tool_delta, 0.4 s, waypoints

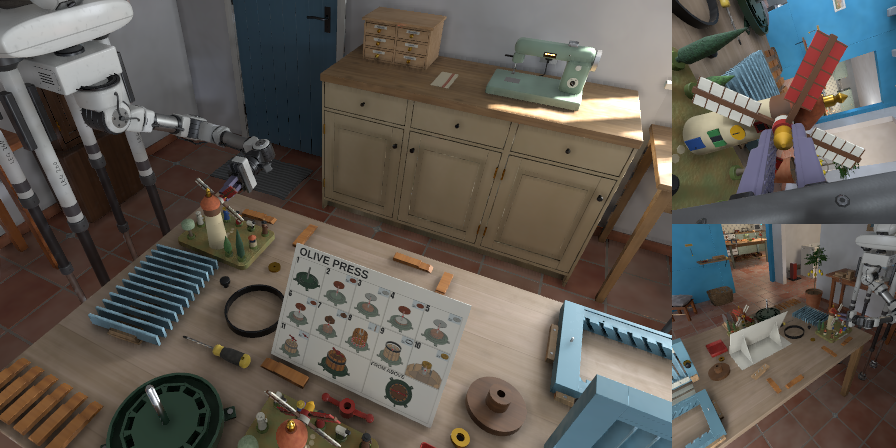R -328 803 1090, -44 17 -88, -18 -98 -10, 17. Base. Camera 972, 1 64 77, 100 -2 0

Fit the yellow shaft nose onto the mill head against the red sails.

R500500500500500500515 B500500500
